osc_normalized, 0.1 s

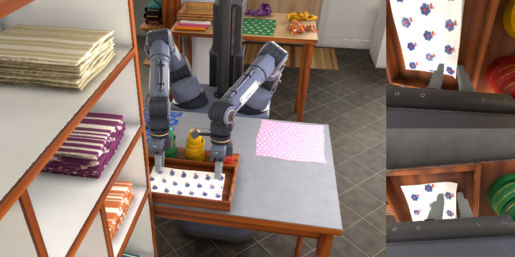R 635 -129 37, 17 0 -99, -99 0 -17, 26. L 635 82 38, 17 0 -99, -99 0 -17, 26. Base. Camera 1716 233 940, -82 -18 -55, -20 98 -2

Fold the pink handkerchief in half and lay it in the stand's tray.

[-0.002, 0.002, 0.007, 0.003, 0.011, 0.000, 0.53, -0.003, 0.000, 0.004, 0.003, 0.009, 0.000, 0.53, 0.000, 0.000, 0.000]
